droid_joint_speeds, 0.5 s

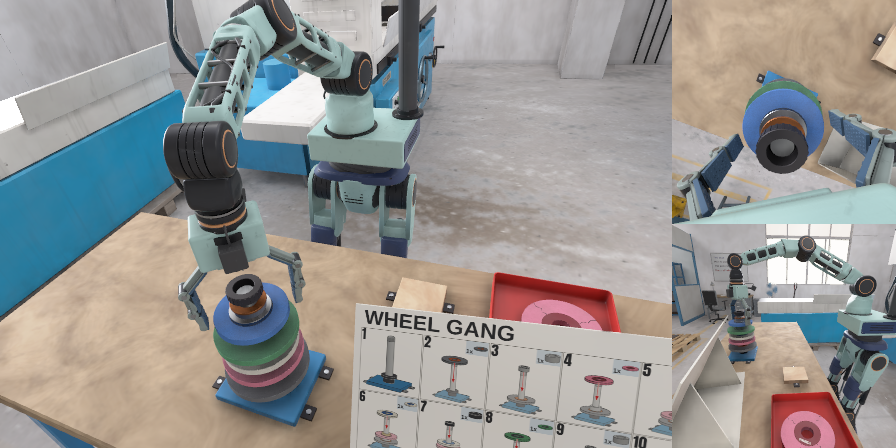R joints 8 56 30 56 -26 73 -22, 679 62 189, 0 -1 -100, -64 77 -1, 136. Torso joints 440. Base. Camera 1015 385 662, -73 -34 -59, -36 93 -9

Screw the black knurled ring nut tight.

[0.13, 0.03, 0.35, -0.07, -0.26, 0.18, -2.02, 0.01, 0.000, 0.000, 0.000, 0.000]
